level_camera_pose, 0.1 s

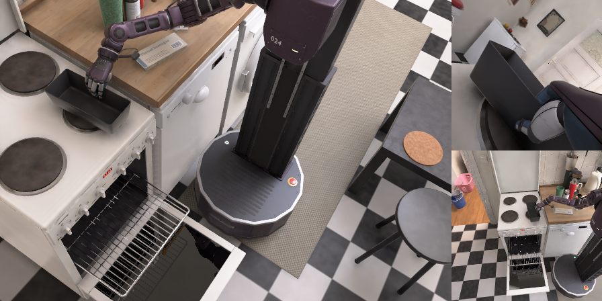R -266 1133 893, -18 93 -32, -25 -36 -90, 0, tips 14 32 104, 18 42 105, 3 40 103, -10 38 102, -23 39 91. Camera 1801, 11 84 53, 99 -12 0
R434783473482593468475464410000t500500500i500500500m500500500r500500500l500500500

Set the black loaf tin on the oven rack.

R434777473481593467475463410000t505538473i497475485m502492495r501494497l501500500
